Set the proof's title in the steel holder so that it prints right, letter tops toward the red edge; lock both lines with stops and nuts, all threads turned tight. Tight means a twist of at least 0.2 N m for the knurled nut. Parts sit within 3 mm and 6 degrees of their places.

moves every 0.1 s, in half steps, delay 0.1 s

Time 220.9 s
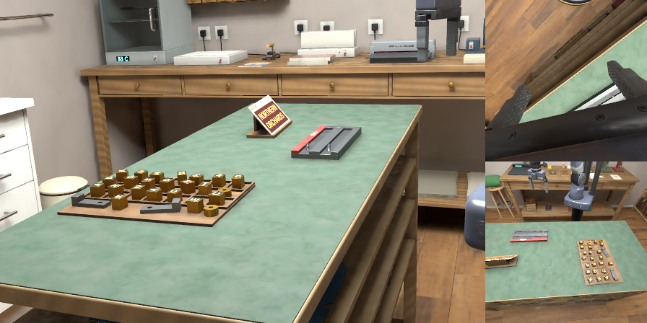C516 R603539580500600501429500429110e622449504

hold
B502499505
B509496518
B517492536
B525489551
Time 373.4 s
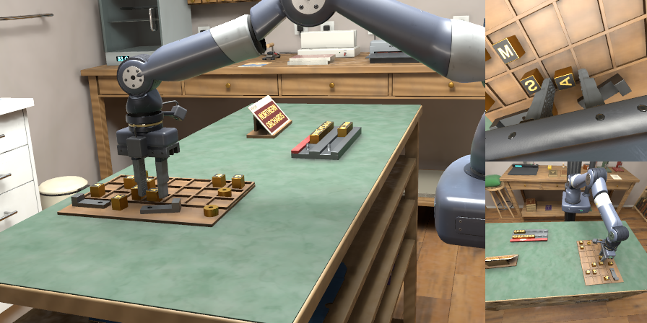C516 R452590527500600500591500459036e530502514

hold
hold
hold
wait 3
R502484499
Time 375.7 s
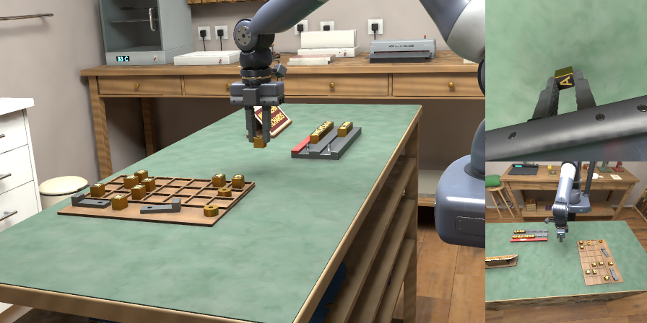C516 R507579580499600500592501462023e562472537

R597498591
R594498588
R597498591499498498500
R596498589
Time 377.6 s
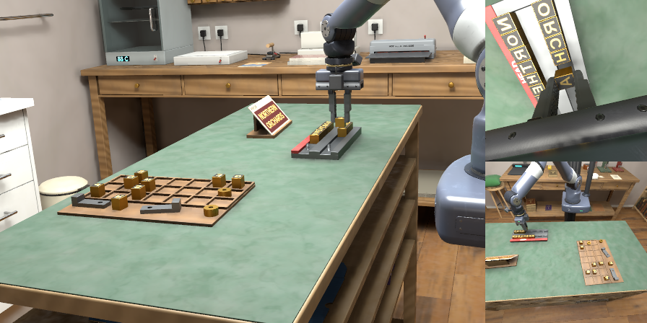C516 R557581627500600500593500464023e586477562

hold
R499504498500498500500
R499510498
R502516499
R502518499
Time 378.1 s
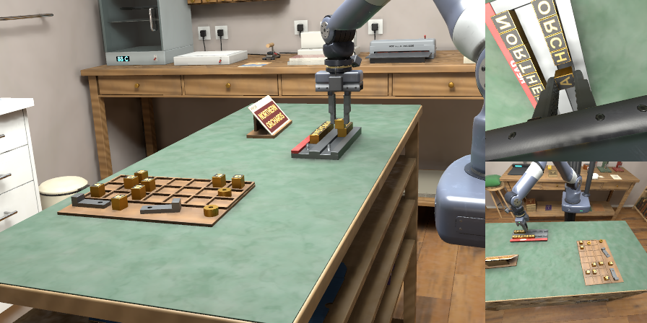C516 R557582627500600500594500465023e585478563

R502518499
R502516499
R503514501
R501510504
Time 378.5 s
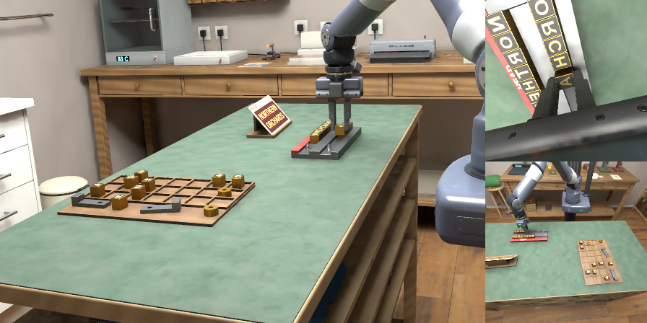C516 R557586627500600500594500465023e585479564

R501506502
R500504500
hold
hold
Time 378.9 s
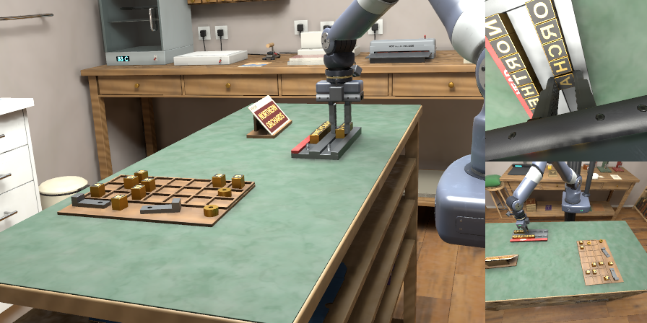C516 R557588628500600500594500465023e585481565

hold
R500498500500500500510
hold
hold
hold
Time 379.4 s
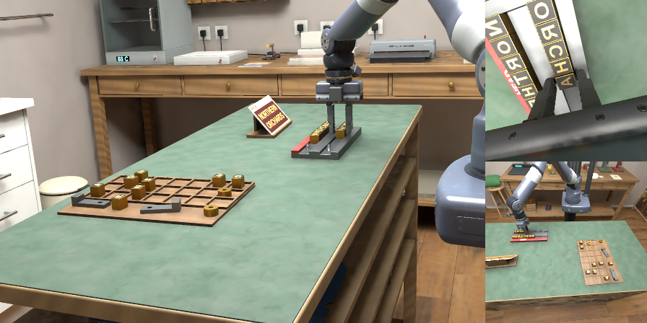C516 R557588628500600500594500465033e585481565

R501492497
R501480497
R498470494501498502500
R492464490501496502503
